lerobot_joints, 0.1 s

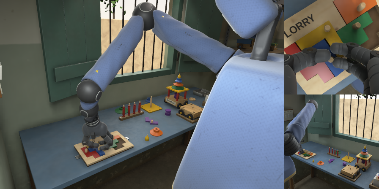R joints 117 -13 -121 107 -65 14 -24, 578 199 29, 17 -27 -95, -68 -73 9, 0, tips 0 -13 158, 15 7 159, -15 13 160. Torso joints 513. Camera -105 616 619, 65 -66 -36, -70 -72 5
{"j1.pos": 117.4, "j2.pos": -13.4, "j3.pos": -120.6, "j4.pos": 106.8, "j5.pos": -65.1, "j6.pos": 13.7, "j7.pos": -23.6, "grip.pos": 0, "thumb_x.pos": 0.0, "thumb_y.pos": -12.9, "thumb_z.pos": 157.8, "index_x.pos": 15.2, "index_y.pos": 7.0, "index_z.pos": 158.6, "middle_x.pos": -15.2, "middle_y.pos": 12.6, "middle_z.pos": 160.5, "t1.pos": 512.9}

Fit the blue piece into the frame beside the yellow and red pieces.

{"j1.pos": 117.2, "j2.pos": -13.5, "j3.pos": -120.8, "j4.pos": 106.7, "j5.pos": -65.0, "j6.pos": 13.5, "j7.pos": -23.6, "grip.pos": 0, "thumb_x.pos": 0.0, "thumb_y.pos": -10.7, "thumb_z.pos": 156.9, "index_x.pos": 15.2, "index_y.pos": 7.7, "index_z.pos": 158.6, "middle_x.pos": -15.2, "middle_y.pos": 7.4, "middle_z.pos": 158.0, "t1.pos": 512.8}
